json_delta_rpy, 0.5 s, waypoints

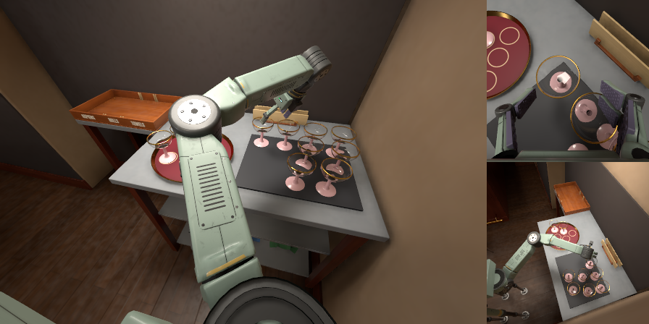R 865 121 152, 29 40 -87, 81 -59 0, 102. Camera 234 27 508, 68 24 -69, 33 -94 0

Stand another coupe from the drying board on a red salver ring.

{"arm": {"position": {"x": 19.4, "y": -56.1, "z": 1.3}, "rotation": {"roll": 0.2, "pitch": -0.3, "yaw": 5.1}}}
